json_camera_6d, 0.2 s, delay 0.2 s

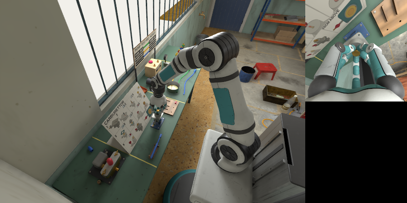R 35 61 1035, 1 68 73, 89 33 -32, 16, tips 0 -16 146, 15 -5 147, 10 13 146, -9 13 146, -15 -5 146. Base. Camera 935, -1 -68 -73
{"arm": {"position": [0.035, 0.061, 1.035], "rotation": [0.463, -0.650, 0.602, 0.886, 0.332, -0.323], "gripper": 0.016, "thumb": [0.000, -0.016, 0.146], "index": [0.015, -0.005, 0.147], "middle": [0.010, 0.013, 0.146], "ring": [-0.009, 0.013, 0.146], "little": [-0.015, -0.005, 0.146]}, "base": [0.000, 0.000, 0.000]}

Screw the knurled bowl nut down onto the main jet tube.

{"arm": {"position": [0.035, 0.061, 1.035], "rotation": [0.679, -0.541, 0.496, 0.734, 0.491, -0.470], "gripper": 0.009, "thumb": [0.000, -0.017, 0.146], "index": [0.014, -0.005, 0.147], "middle": [0.010, 0.012, 0.146], "ring": [-0.009, 0.012, 0.146], "little": [-0.014, -0.005, 0.147]}, "base": [0.000, 0.000, 0.000]}
